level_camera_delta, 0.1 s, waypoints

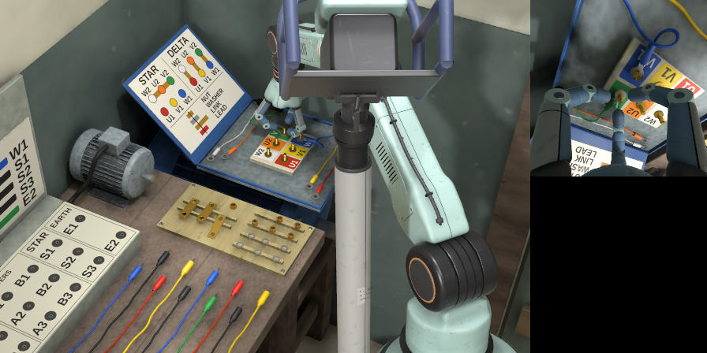R 66 1315 1605, 0 100 1, -42 1 -91, 30, tips 0 -22 132, 20 12 133, -20 11 133. Base. Camera 1344, 1 67 74, 100 -2 0

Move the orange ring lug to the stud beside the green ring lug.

R499501500500501499501t500499501i501501500m499501500 B500500500
